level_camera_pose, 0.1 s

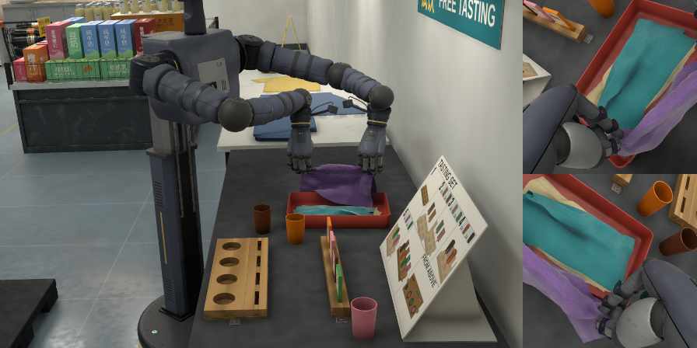R 121 673 1849, 11 94 33, -16 34 -92, 0, tips 16 36 124, 21 51 126, 6 47 117, -12 52 122, -28 54 109. L 299 655 1786, 11 94 32, 46 -34 82, 0, tips 13 -43 124, 23 -53 126, 5 -53 114, -12 -58 122, -28 -60 109. Base. Camera 785, -1 35 94, 100 4 0
R530668712511594533484534408000t500500500i500500500m500500500r500500500l500500500 L575664697511594532546466582000t500500500i500500500m500500500r500500500l500500500 B500500500

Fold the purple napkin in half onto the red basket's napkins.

R530669709510593534488535407000t501516494i499489495m499496498 L575665696511594533543465584000t504483493i498513495m500505497l500499500
